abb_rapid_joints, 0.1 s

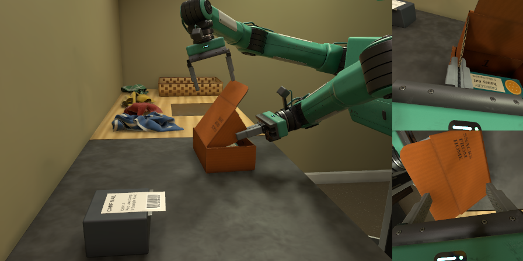R joints 102 7 -83 54 110 -109 -29, 667 -8 244, -26 9 -96, 95 -14 -27, 99. L joints 100 28 -120 125 9 -90 118, 614 97 106, 96 3 -26, 3 -100 1, 2. Torso joints 514. Base. Camera 886 963 382, -16 -95 -28, -99 16 0
T_ROB_R: MoveAbsJ [102.0,7.3,-83.5,54.1,110.3,-108.9,-28.9], vmax, fine, tool0;
T_ROB_R: g_MoveTo 99.1;
T_ROB_L: MoveAbsJ [100.1,28.1,-120.4,125.2,9.2,-90.5,117.9], vmax, fine, tool0;
T_ROB_L: g_MoveTo 2.1;
Set_torso [514.3];
Set_base [0.0,0.0,0.0];

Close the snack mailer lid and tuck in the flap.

T_ROB_R: MoveAbsJ [103.1,0.9,-88.3,45.5,113.4,-111.4,-37.7], vmax, fine, tool0;
T_ROB_L: MoveAbsJ [100.1,28.1,-120.3,125.0,9.9,-90.2,117.7], vmax, fine, tool0;
T_ROB_L: g_MoveTo 0.0;
Set_base [0.1,0.0,0.0];
